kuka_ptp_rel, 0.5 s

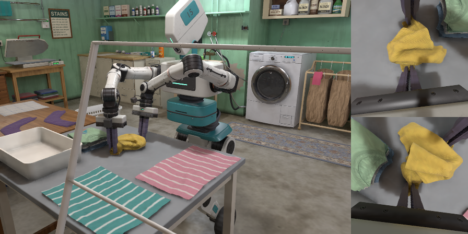R joints 100 5 -113 54 -69 76 -162, 587 -46 17, 4 2 -100, -45 89 0, 8. L joints 113 0 -114 103 -86 67 107, 409 -40 16, 26 4 -96, 12 -99 -1, 7. Torso joints 215. Base. Camera 1339 941 553, -74 -60 -30, -63 78 -1

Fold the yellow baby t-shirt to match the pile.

R: PTP_REL {A1 1.11, A2 -0.89, A3 0.60, A4 -1.32, A5 0.67, A6 1.93, A7 0.70}
L: PTP_REL {A1 1.52, A2 1.79, A3 1.50, A4 1.93, A5 0.83, A6 0.34, A7 -0.66}
L: GRIP(1.6)
